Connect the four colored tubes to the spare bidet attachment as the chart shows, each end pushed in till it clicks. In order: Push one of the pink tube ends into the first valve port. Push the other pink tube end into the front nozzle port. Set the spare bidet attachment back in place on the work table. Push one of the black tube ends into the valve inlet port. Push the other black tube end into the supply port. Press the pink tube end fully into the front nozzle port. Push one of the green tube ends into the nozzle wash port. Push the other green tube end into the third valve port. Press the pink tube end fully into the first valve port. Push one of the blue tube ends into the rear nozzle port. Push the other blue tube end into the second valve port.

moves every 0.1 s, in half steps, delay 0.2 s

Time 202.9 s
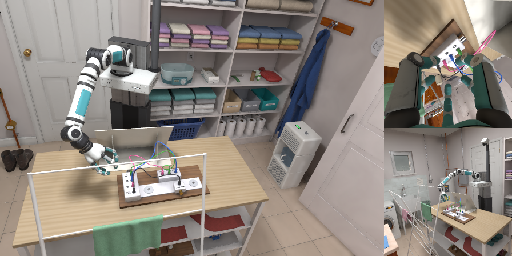C535 R424730481559580510579440512068t500457647i540487647m525534647r475534647l460487647e396626562

R483476499i501500500
hold
hold
hold
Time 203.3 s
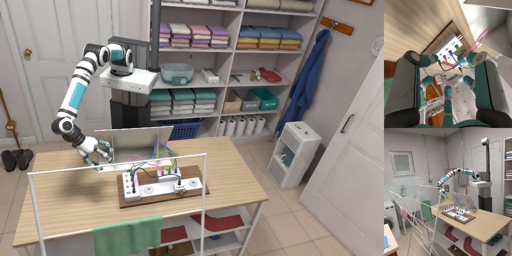C535 R419723480559580510579440512074t500455647i543486647m526536647r474536647l457486647e395624563

hold
hold
hold
hold
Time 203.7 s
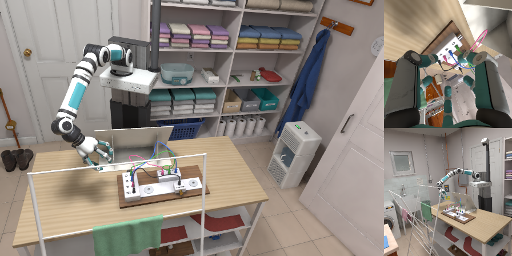C535 R419723480559580511579440512074t500455647i543486647m526536647r473536647l457486647e395624562

hold
hold
hold
hold
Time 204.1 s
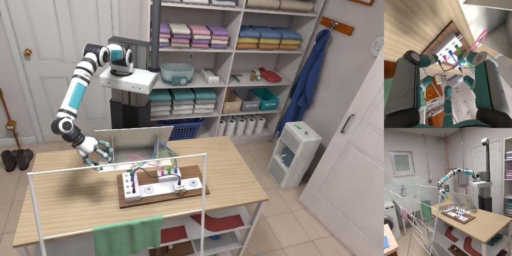C535 R419723480559580511579440512074t500455647i543486647m526536647r473536647l457486647e395624562

done
